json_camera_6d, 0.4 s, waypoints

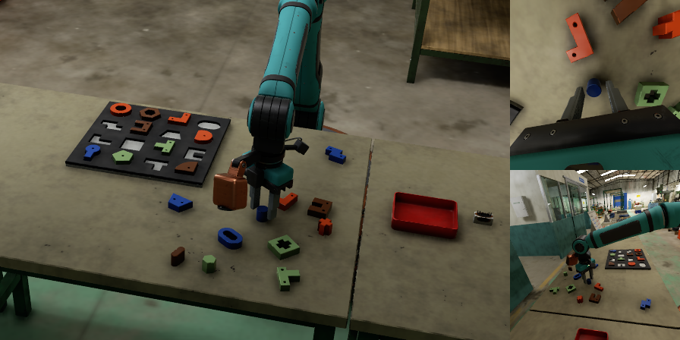R 19 84 1718, -6 84 55, 71 42 -56, 40. Camera 1040, 6 -83 -55
{"arm": {"position": [0.019, 0.084, 1.718], "rotation": [0.703, -0.351, 0.619, 0.709, 0.423, -0.565], "gripper": 0.040}}

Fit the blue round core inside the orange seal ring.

{"arm": {"position": [0.018, 0.080, 1.716], "rotation": [0.703, -0.351, 0.619, 0.709, 0.423, -0.565], "gripper": 0.000}}
